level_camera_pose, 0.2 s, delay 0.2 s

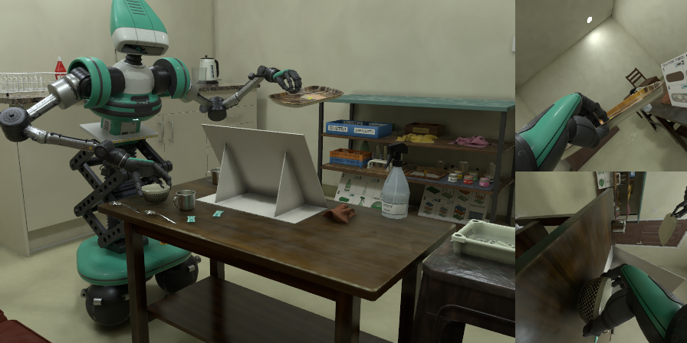R -358 431 1604, 51 67 -53, 72 0 69, 92, tips 15 -7 124, 21 101 126, 4 99 126, -12 97 122, -28 97 106. L 148 117 2061, 43 73 -53, -37 68 63, 0, tips 17 -40 123, 25 -54 125, 4 -53 126, -13 -53 120, -27 -51 108. Base. Camera 1092, 0 22 98, 100 0 0
R410608651551567447572500569092t500500500i500500500m500500500r500500500l500500500 L537529765543573447463568563000t500500500i500500500m500500500r500500500l500500500 B500500500

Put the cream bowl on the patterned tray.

R410607651551567447572500569077t501529503i499485503m500494500 L537529765544572446463569562000t499477489i495514492m501506496r501506497l500501501
